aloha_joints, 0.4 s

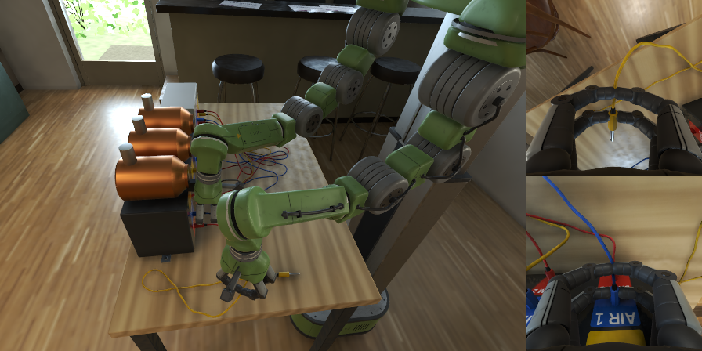R joints -33 36 20 47 136 120 82, 577 113 73, 11 0 -99, 0 100 0, 0, tips 18 -7 129, 18 4 129, -18 11 128, -18 -11 128. L joints 20 -12 79 39 129 137 -100, 485 336 95, -2 -3 -100, 87 -49 0, 0, tips 18 6 130, 18 -5 130, -18 -13 128, -18 10 128. Torso joints 708. Base. Camera 518 621 672, -14 -74 -66, -99 13 6
[0.341, -0.216, 1.380, 0.685, 2.256, 2.397, -1.749, 0.00, 0.018, 0.006, 0.130, 0.018, -0.005, 0.130, -0.018, -0.013, 0.128, -0.018, 0.010, 0.128, -0.580, 0.629, 0.342, 0.812, 2.377, 2.089, 1.434, 0.00, 0.018, -0.007, 0.129, 0.018, 0.004, 0.129, -0.018, 0.011, 0.128, -0.018, -0.011, 0.128, 0.708, 0.000, 0.000, 0.000]

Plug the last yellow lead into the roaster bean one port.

[0.341, -0.212, 1.377, 0.682, 2.256, 2.396, -1.749, 0.00, 0.018, -0.013, 0.113, 0.018, 0.025, 0.103, -0.018, 0.016, 0.107, -0.018, -0.019, 0.105, -0.581, 0.624, 0.346, 0.813, 2.373, 2.097, 1.429, 0.00, 0.018, 0.012, 0.114, 0.018, -0.025, 0.103, -0.018, -0.017, 0.107, -0.018, 0.018, 0.106, 0.708, 0.000, 0.000, 0.000]
